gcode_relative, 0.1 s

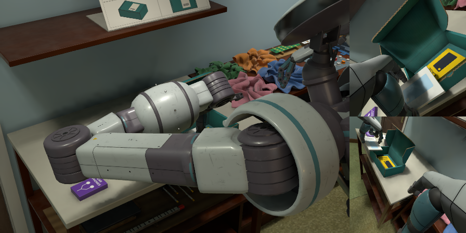R 524 -433 981, -13 6 -99, 79 61 -7, 119, tips 21 -14 152, 30 125 155, 5 130 154. L 576 46 912, 1 17 -99, -100 -2 -2, 51, tips 21 -9 154, 22 -106 155, 9 -56 78. Base. Camera -398 752 1732, 71 -48 -52, -57 -82 -2

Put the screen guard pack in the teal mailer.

T2 G91 G1 X8.1 Y-20.6 Z-0.9 A0.4 B-0.2 C0.8 S36.5
